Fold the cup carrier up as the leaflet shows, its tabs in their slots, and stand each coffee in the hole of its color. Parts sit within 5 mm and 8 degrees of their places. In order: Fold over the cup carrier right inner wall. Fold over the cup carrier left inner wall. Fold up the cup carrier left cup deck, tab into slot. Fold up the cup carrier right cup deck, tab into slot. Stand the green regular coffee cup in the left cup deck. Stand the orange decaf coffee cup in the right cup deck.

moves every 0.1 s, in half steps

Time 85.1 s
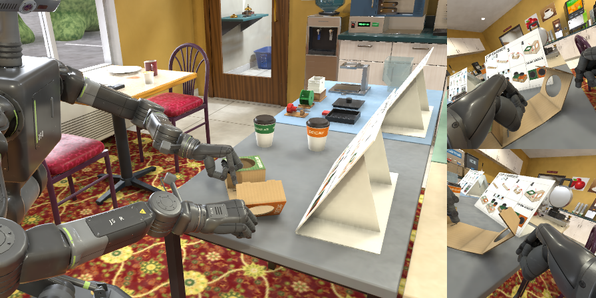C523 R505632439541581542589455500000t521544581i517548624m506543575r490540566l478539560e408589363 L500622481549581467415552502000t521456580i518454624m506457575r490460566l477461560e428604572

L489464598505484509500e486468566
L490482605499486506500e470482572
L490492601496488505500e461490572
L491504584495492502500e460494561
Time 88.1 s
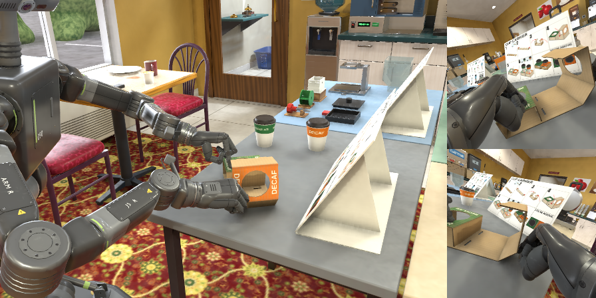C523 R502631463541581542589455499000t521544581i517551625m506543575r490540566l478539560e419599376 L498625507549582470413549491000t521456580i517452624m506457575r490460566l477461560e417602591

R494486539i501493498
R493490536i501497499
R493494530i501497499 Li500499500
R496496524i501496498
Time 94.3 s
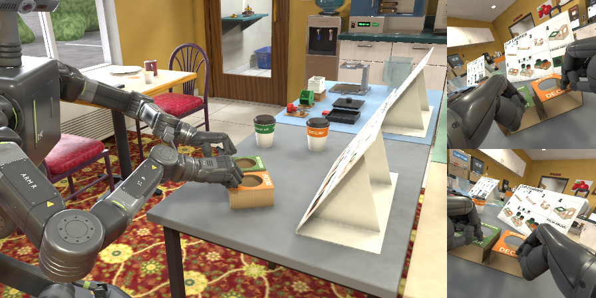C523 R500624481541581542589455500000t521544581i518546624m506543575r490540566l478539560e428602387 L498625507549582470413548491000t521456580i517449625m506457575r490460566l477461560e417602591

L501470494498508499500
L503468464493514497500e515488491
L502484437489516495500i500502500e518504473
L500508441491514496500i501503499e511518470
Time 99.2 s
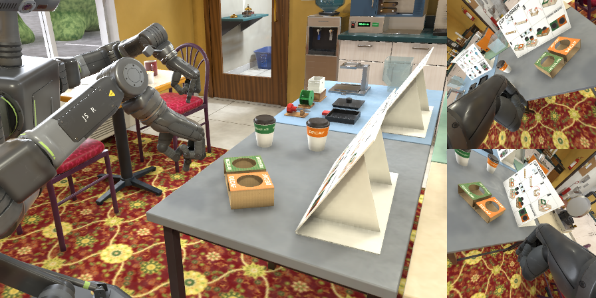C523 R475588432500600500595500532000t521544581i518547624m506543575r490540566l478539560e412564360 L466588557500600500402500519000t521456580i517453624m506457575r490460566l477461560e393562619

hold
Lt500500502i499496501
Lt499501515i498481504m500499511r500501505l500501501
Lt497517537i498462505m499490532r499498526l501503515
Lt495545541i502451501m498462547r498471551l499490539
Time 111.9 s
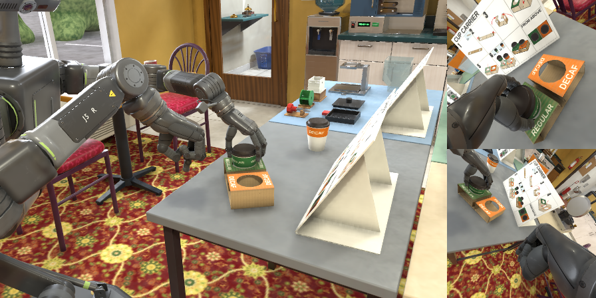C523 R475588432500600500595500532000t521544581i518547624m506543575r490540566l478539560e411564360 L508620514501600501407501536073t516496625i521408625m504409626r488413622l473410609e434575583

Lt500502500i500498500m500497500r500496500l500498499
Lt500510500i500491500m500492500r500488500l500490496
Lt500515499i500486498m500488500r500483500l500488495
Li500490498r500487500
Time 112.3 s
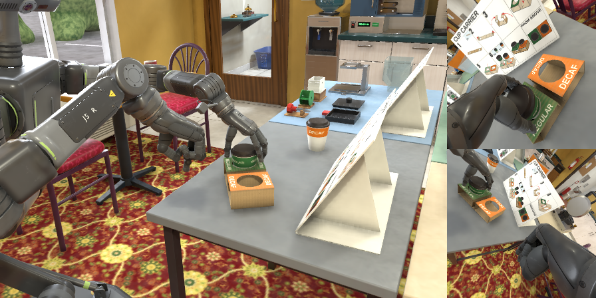C523 R475588432500600500595500532000t521544581i518547624m506543575r490540566l478539560e411564360 L508620514501600501407501536096t515508624i521396624m504398626r488398622l473401605e434575583

Li500497499r500493500l499493497
hold
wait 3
L499488502t500501499m500498499r500499500l500498499
L499468502e501480503
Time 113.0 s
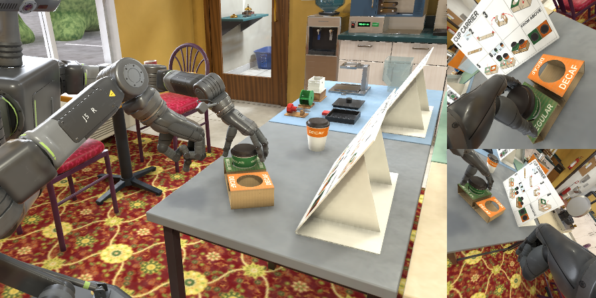C523 R475588432500600500595500532000t521544581i518547624m506543575r490540566l478539560e411564360 L508620514501600501407501536096t516511623i521395624m504395626r488394622l472398603e434575583

L499448502m500499500e504470502
L497436501t499501500e504466500
L494430504e504466502
L489418510
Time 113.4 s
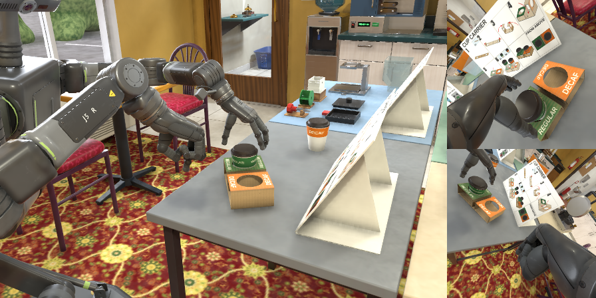C523 R475588432500600500595500532000t521544581i518547624m506543575r490540566l478539560e411564360 L508609514501600501407501536096t515513623i521395624m504394625r488393622l472396602e435569584

L472424529500498500500
L448444553500494500500
L429466576500490500500
L421474583499490502500
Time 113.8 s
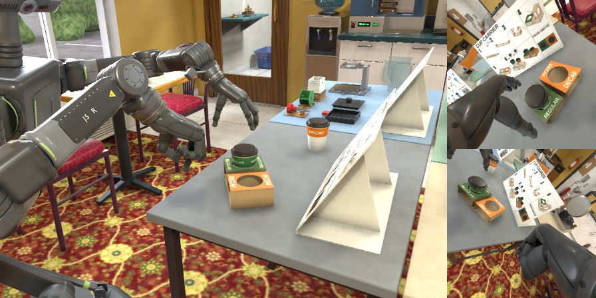C523 R475588432500600500595500532000t521544581i518547624m506543575r490540566l478539560e412564360 L500598523502600501406501533096t515512623i521395624m504394625r488393622l472396602e429564593

L420478582499490502500
L421478579499492502500e426488572
L420478581499490502500
L420476581499490502500
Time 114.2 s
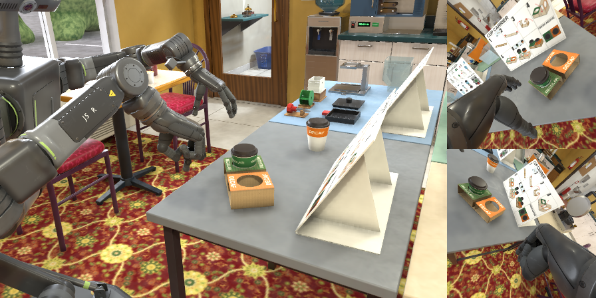C523 R475588432500600500595500532000t521544581i518547624m506543575r490540566l478539560e411564360 L485593538502600500404501527096t515512623i521395624m504394625r488393622l472396602e414562607

L421478579501490503500
L426478577501492503500
L436480566499494502500
L451486551499496502500
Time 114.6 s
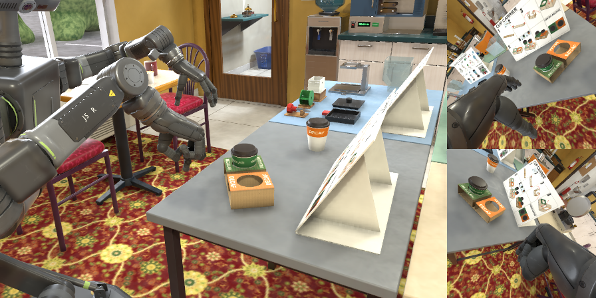C523 R475588432500600500595500532000t521544581i518547624m506543575r490540566l478539560e411564360 L470589553501600500402501521096t515512623i521395624m504394625r488393622l472396602e398562617

L469490530499496502500
hold
L495498502
L498498499
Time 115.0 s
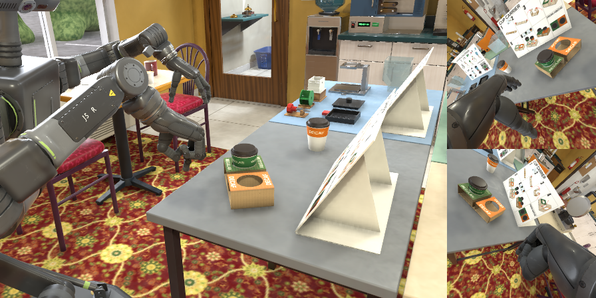C523 R475588432500600500595500532000t521544581i518547624m506543575r490540566l478539560e412564360 L467588557500600500402500519096t515512623i521395624m504394625r488393622l472396602e393561620

hold
hold
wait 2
L499496497
hold
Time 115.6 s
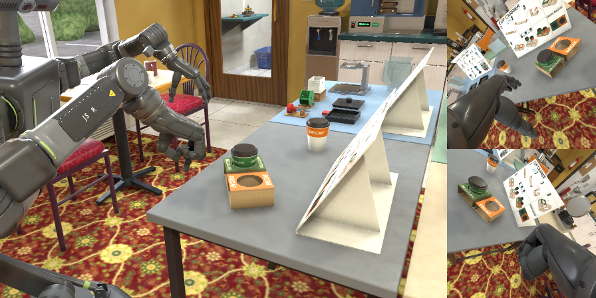C523 R475588432500600500595500532000t521544581i518547624m506543575r490540566l478539560e412564360 L467588557500600500402500519096t515512623i521395624m504394625r488393622l472396602e393561619

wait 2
L497498501
hold
B500501499
B501505493
B502513481
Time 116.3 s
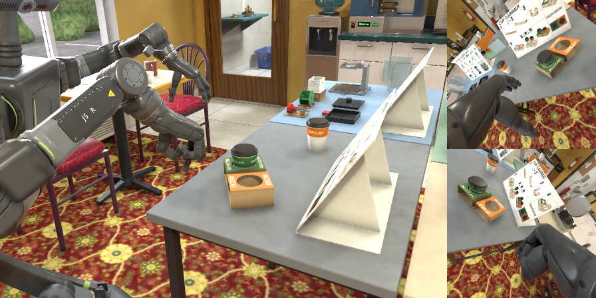C523 R474588431500600500595500531000t521544581i518547624m506543575r490540566l478539560e411564361 L467588556500600500402500520096t515512623i521395624m504394625r488393622l472396602e394561620

B503523467
B504533454
B506541444
B508546435
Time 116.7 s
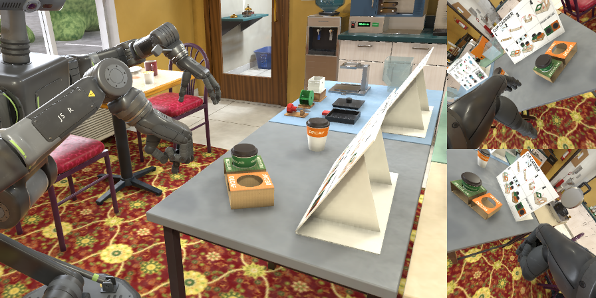C523 R468588430500600500598500519000t521544581i518547624m506543575r490540566l478539560e396564367 L476588555500600500405500532096t515512623i521395624m504394625r488393622l472396602e411561627

B509551428
B510553424
B510554423
B510553424
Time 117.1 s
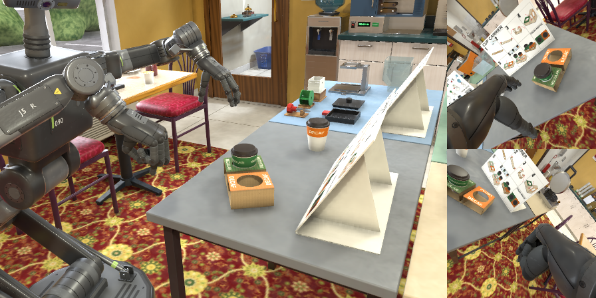C523 R457588429500600500600500500000t521544581i518547624m506543575r490540566l478539560e372564383 L489588549500600500413500549096t515512623i521395624m504394625r488393622l472396602e444561633

B509551428
B508545436
B506538445
B505531456
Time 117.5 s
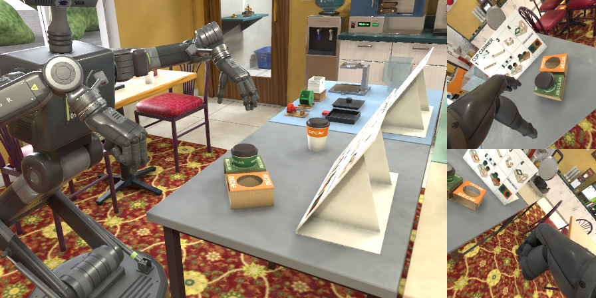C523 R446588430500600500598500478000t521544581i518547624m506543575r490540566l478539560e355564401 L504588541500600500426500567096t515512623i521395624m504394625r488393622l472396602e473561632

B503522468
B502513482
hold
L495496498501500498500
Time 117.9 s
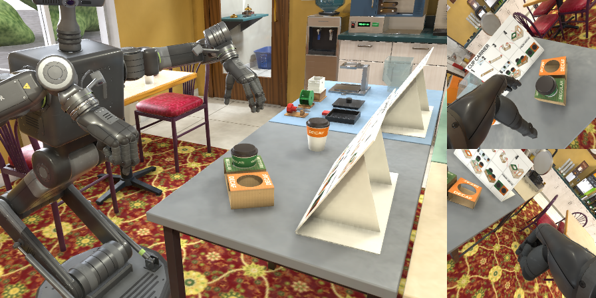C523 R443588430500600500596500472000t521544581i518547624m506543575r490540566l478539560e350564407 L508588537500600500430500572096t515512623i521395624m504394625r488393622l472396602e483561630

hold
hold
hold
hold
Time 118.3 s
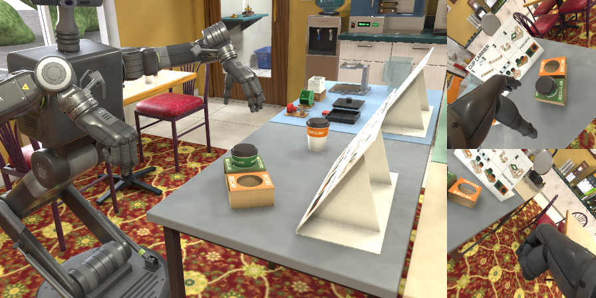C523 R443588430500600500596500472000t521544581i518547624m506543575r490540566l478539560e350564407 L507588537500600500430500572096t515512623i521395624m504394625r488393622l472396602e483561630

hold
hold
hold
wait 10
L517502510500496500500
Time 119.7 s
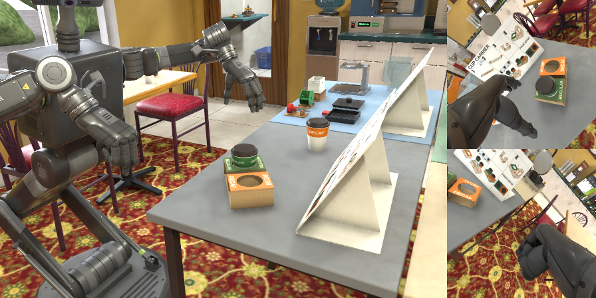C523 R443588430500600500596500472000t521544581i518547624m506543575r490540566l478539560e350564407 L507588537500600500430500572096t515512623i521395624m504394625r488393622l472396602e483561631

L541506521500492500500
L570514535500488500500
L588518543500484500500
L598522550500480500500
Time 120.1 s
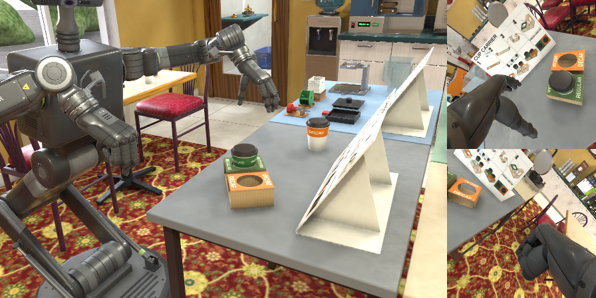C523 R443588430500600500596500472000t521544581i518547624m506543575r490540566l478539560e350564407 L519591543500600500425500567096t515512623i521395624m504394625r488393622l472396602e481563633

L603520550498480499500
L603520550498480499500
L603520550501480498500
L603522550501480498500
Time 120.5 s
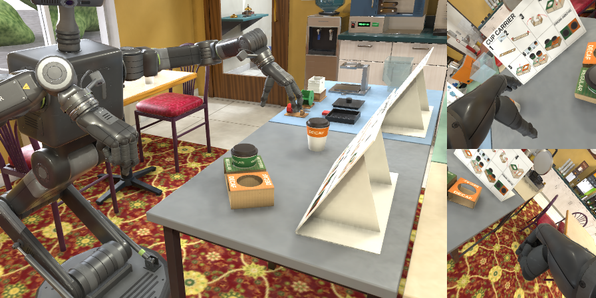C523 R443588430500600500596500472000t521544581i518547624m506543575r490540566l478539560e350564407 L542596554500600500416500554096t515512623i521395624m504394625r488393622l472396602e481564633

L604522551501480498500e513500482
L603520548501482498500
L602518547501482498500
L598520546499482497500
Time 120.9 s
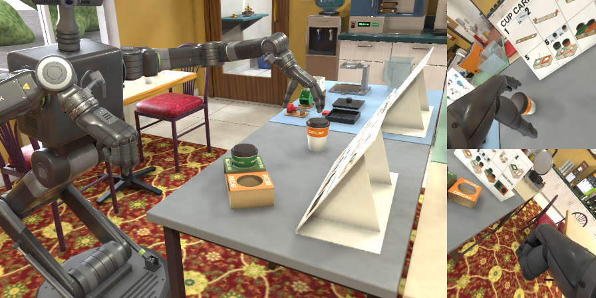C523 R443588430500600500596500472000t521544581i518547624m506543575r490540566l478539560e350563407 L563601563499600500410499543096t515512623i521395624m504394625r488393622l472396602e484565628

L594518544499482497500
L574514535501486498500
L550508525501490498500
L525500513501494498500
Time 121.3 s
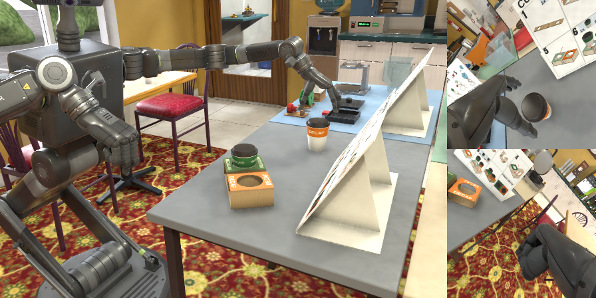C523 R443588430500600500596500472000t521544581i518547624m506543575r490540566l478539560e350563407 L576604570499600500406500535096t515512623i521395624m504394625r488393622l472396602e488566621

hold
L500496500
hold
hold
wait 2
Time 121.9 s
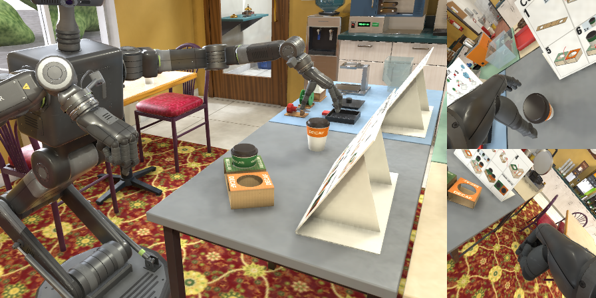C523 R443588430500600500596500472000t521544581i518547624m506543575r490540566l478539560e350563407 L577604570500600500406500535096t515512623i521395624m504394625r488393622l472396602e489566620

hold
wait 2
L495510498
L494526495
L492542494
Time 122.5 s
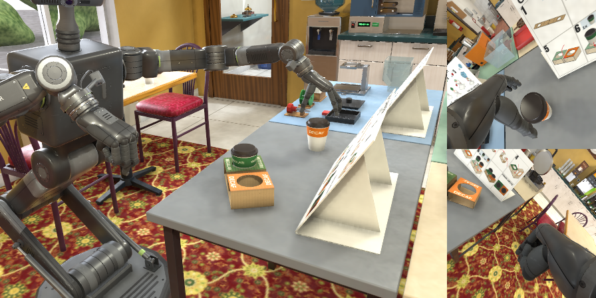C523 R443588430500600500596500472000t521544581i518547624m506543575r490540566l478539560e350563407 L577606570500600500406500535096t515512623i521395624m504394625r488393622l472396602e488567620

L493550497498500499500
L495552498
L497546501e499510502
L498536499
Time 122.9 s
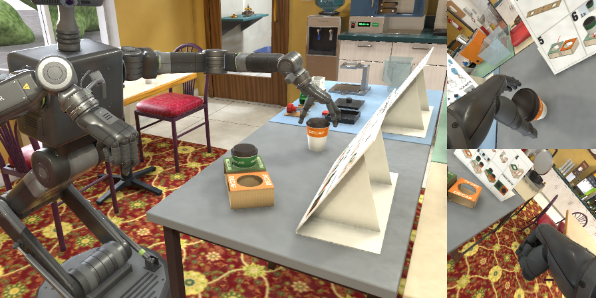C523 R443588430500600500596500472000t521544581i518547624m506543575r490540566l478539560e350563407 L576617569500600500406500535096t515512623i521395624m504394625r488393622l472396602e488571621

L497528501
L498516499
hold
hold
L497496501t500493502i500507502m500503500r500503500l500502501
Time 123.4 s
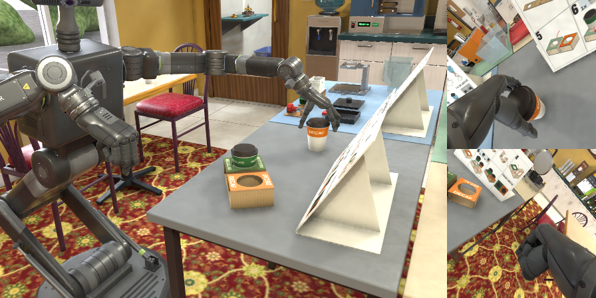C523 R443588430500600500596500472000t521544581i518547624m506543575r490540566l478539560e350564407 L576621569500600500406500535096t515512623i521395624m504394625r488393622l472396602e488572621

Lt500487502i500513502m500508500r500509500l500506503
Lt500485501i500515501m500512500r500512500l500508504
Lt500489500i500510500m500512500r500510499
Lt500498500m500512500r500511499l500505502
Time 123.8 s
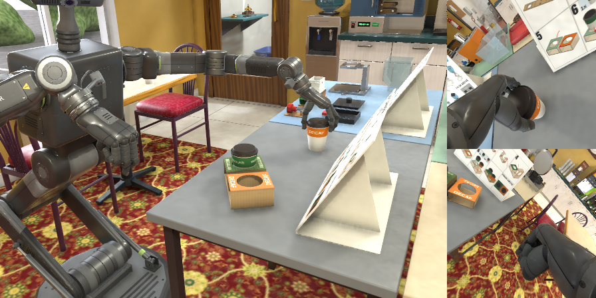C523 R443588430500600500596500472000t521544581i518547624m506543575r490540566l478539560e350564407 L576621569500600499406500535075t515498625i521410626m504406625r488405622l472404606e487572621

Lt500506500i500495500m500512500r500511500l500508503
Lt500494500i500501500m500499500r500505500
Lt501482500i500507500m500497500
Lt501472499i500513500m500498500
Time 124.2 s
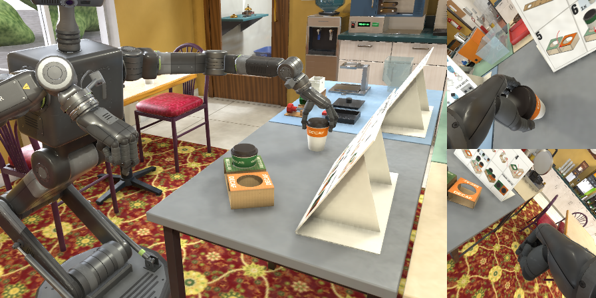C523 R443588430500600500596500472000t521544581i518547624m506543575r490540566l478539560e350564407 L576621569500600500406500535071t515495625i521410626m504410626r488413621l472411609e487572621

Lt501478499i499512500m500503500
Lt501480498i499515500m500507499r500502500l500501500
Li499516500
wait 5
L496494498
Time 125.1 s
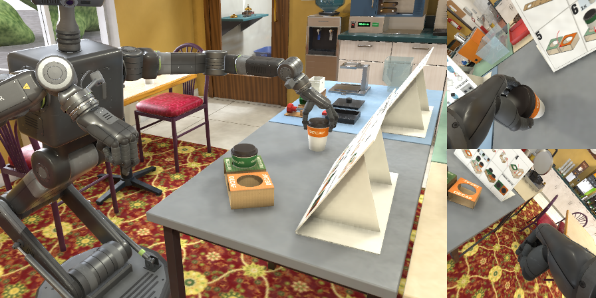C523 R443588430500600500596500472000t521544581i518547624m506543575r490540566l478539560e350564407 L576621569500600499406500535068t515493624i521410625m504410625r488415621l472413609e487572622

hold
hold
hold
L498482499
L498466499
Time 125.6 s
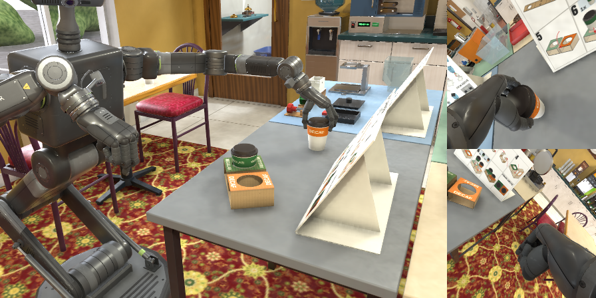C523 R443588430500600500596500472000t521544581i518547624m506543575r490540566l478539560e350564407 L576620569500600500406500535068t515493624i521410625m504410625r488415621l472413609e487571622

L498444499
L497430501
L497420501
L498418499
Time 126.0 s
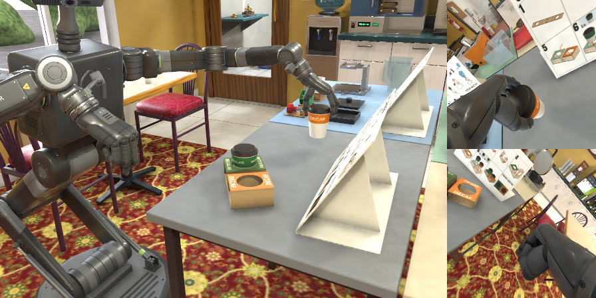C523 R443588430500600500596500472000t521544581i518547624m506543575r490540566l478539560e350563407 L576606569500600499406500535068t515493624i521410625m504410625r488415621l472413609e488568621

L498428499
L498446499
L497470501
hold
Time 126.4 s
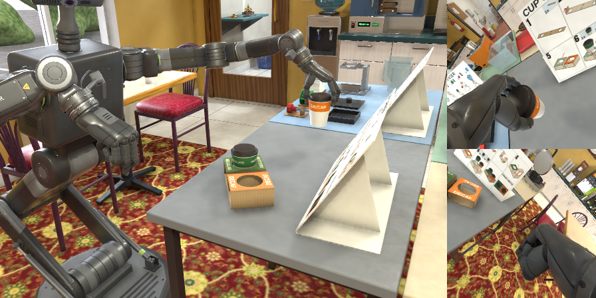C523 R443588430500600500596500472000t521544581i518547624m506543575r490540566l478539560e350564407 L576598569500600500406500535068t515493624i521410625m504410625r488415621l472413609e489565620

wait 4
L496496498
hold
hold
hold
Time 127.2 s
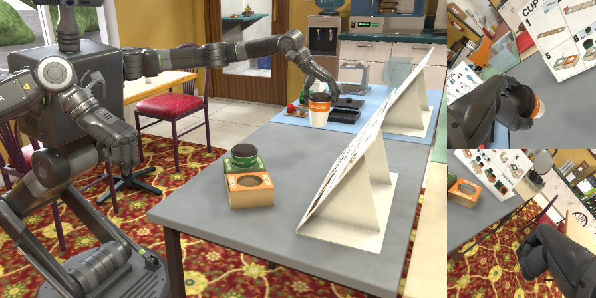C523 R443588430500600500596500472000t521544581i518547624m506543575r490540566l478539560e350564407 L576598569500600500406500535068t515493624i521410625m504410625r488415621l472413609e489565620

L499478502500502500500
L499456502500504500500
L497430497500508500500e507472485
L489422484500512500500e508468482
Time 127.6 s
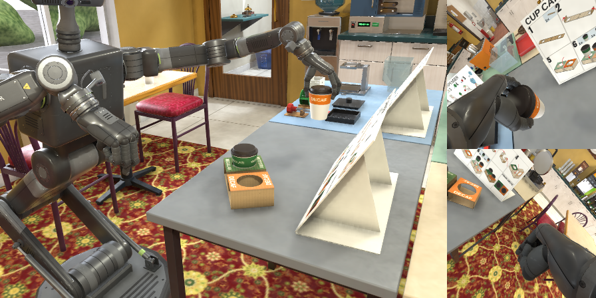C523 R443588430500600500596500472000t521544581i518547624m506543575r490540566l478539560e350564407 L576590569500600500408500538068t515493624i521410625m504410625r488415621l472413609e489562619

L467436457500516500500e506476487
L442462428500516500500e502492495
L426484410501516498500e500498500
L423492407500516500500
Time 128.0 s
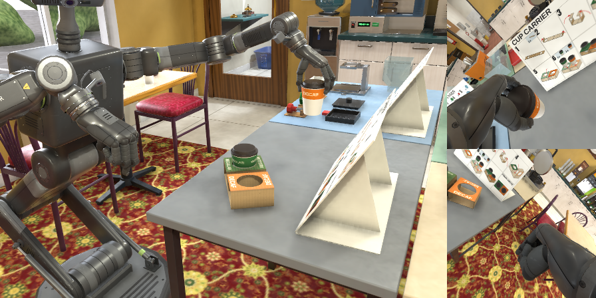C523 R443588430500600500596500472000t521544581i518547624m506543575r490540566l478539560e350564407 L565583555501600500412501548068t515493624i521410625m504410625r488415621l472413609e490559618

L423496407500516500500
L422496404500516500500
L421496406500516500500
L423494407499516502500e512496468
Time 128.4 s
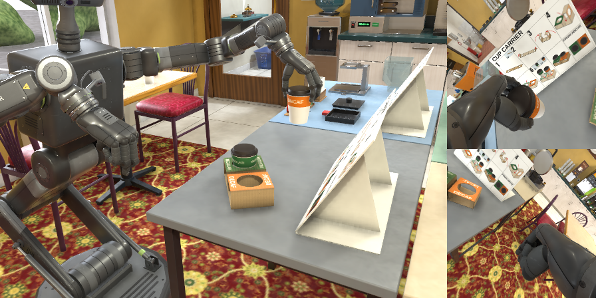C523 R443588430500600500596500472000t521544581i518547624m506543575r490540566l478539560e350563407 L550583536501600500418501557068t515493624i521410625m504410625r488415621l472413609e491560615

L423494407499516502500e512492464
L423496407500516500500e513492460
L421496406500516500500
L422498409500516500500
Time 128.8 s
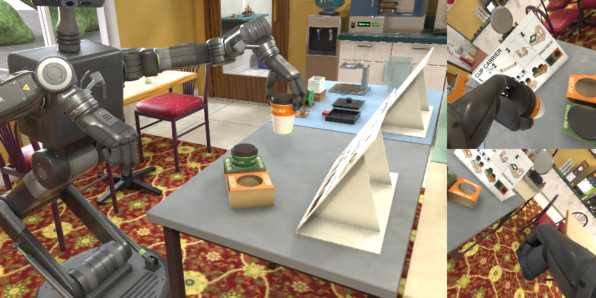C523 R443588430500600500596500472000t521544581i518547624m506543575r490540566l478539560e350564407 L536583517500600500425500566068t515493624i521410625m504410625r488415621l472413609e494559607

L423492407500516500500
L423494407500516500500
L423496407499516502500
L424500409497516501500e506492428
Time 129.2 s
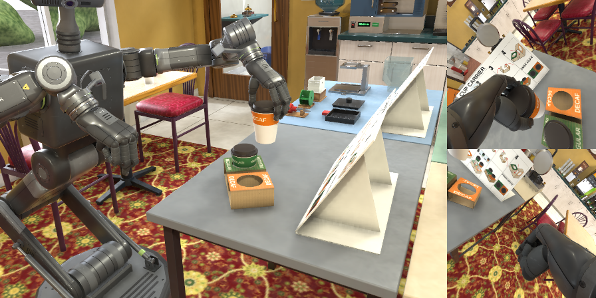C523 R443588430500600500596500472000t521544581i518547624m506543575r490540566l478539560e350564407 L521583499500600500432500573068t515493624i521410625m504410625r488415621l472413609e496558594

L430516416498516499500e502500435
L440532429498518499500e501510448
L460558458499516502500
L481568483497512501500
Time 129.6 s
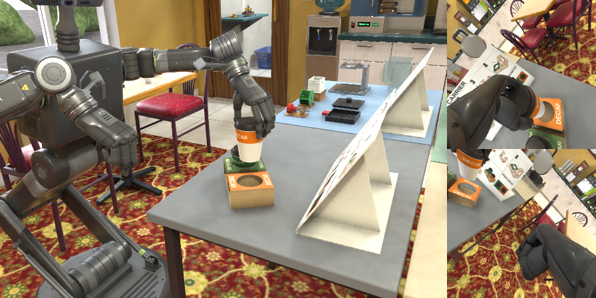C523 R443588430500600500596500472000t521544581i518547624m506543575r490540566l478539560e350564407 L510591486500600500441500581068t515493624i521410625m504410625r488415621l472412609e497560583

L497562501497508501500
L500542504
L498520504
hold
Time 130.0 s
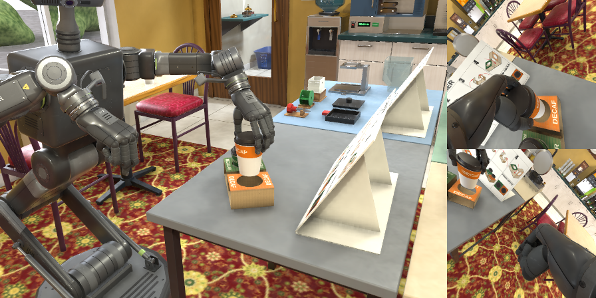C523 R443588430500600500596500472000t521544581i518547624m506543575r490540566l478539560e350564407 L510599486499600499443501582068t515493624i521410625m504410625r488415621l472413609e497566585

hold
hold
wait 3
L500496504
L502496505501502498500
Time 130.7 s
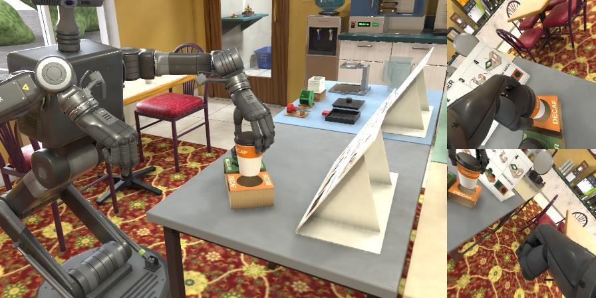C523 R443588430500600500596500472000t521544581i518547624m506543575r490540566l478539560e350564407 L511600486499600499443501582068t515493624i521410625m504410625r488415621l472413609e497566585

hold
hold
hold
L497514503
L497532503497500501500
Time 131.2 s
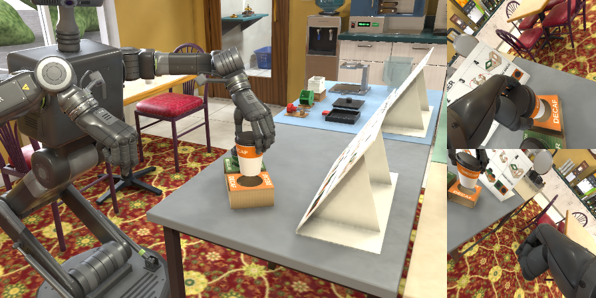C523 R443588430500600500596500472000t521544581i518547624m506543575r490540566l478539560e350564407 L511600486500600499444501583068t515493624i521410625m504410625r488415621l472412609e497566585

L498548504
L498548504
L498548504e498520504
L497548501e497518501
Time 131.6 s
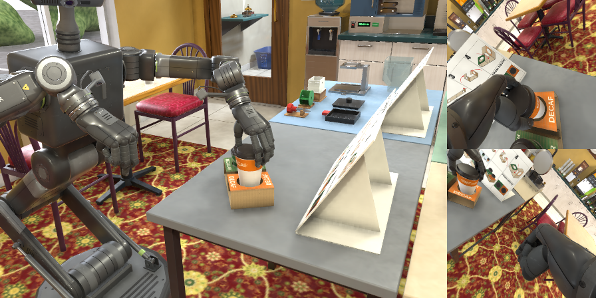C523 R443588430500600500596500472000t521544581i518547624m506543575r490540566l478539560e350564407 L511610487499600498444501583068t515493624i521410625m504410625r488415621l472413609e496571587

L499542502
L499534502
L499526502
L499520502
